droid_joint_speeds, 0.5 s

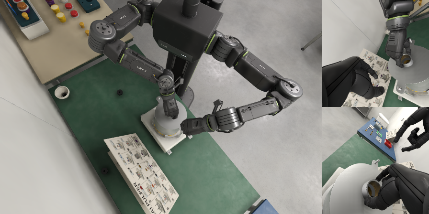R joints 108 7 -106 111 66 -51 67, 402 143 1013, 0 -1 -100, 63 78 -1, 25, tips 12 13 105, 12 64 105, 6 38 53, -9 36 47, -18 35 43. L joints 112 73 -100 114 113 -63 -21, 459 239 1103, 0 0 -100, -50 87 0, 12, tips 13 -22 105, 13 -57 105, 5 -37 62, -9 -34 55, -18 -32 50. Torso joints 735. Base. Camera 711 188 1844, -35 -12 -93, -49 87 7

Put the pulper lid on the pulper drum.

[-0.01, 0.00, 0.00, -0.01, -0.01, 0.00, 0.00, 0.63, -0.006, -0.069, 0.018, -0.009, 0.068, 0.021, 0.000, 0.000, 0.000, 0.000, 0.000, 0.000, 0.000, 0.000, 0.000, 0.00, 0.00, 0.00, -0.01, 0.00, 0.00, 0.00, 0.86, 0.000, 0.000, 0.000, 0.000, 0.000, 0.000, 0.000, 0.000, 0.000, 0.000, 0.000, 0.000, 0.000, 0.000, 0.000, 0.000, 0.000, 0.000, 0.000]
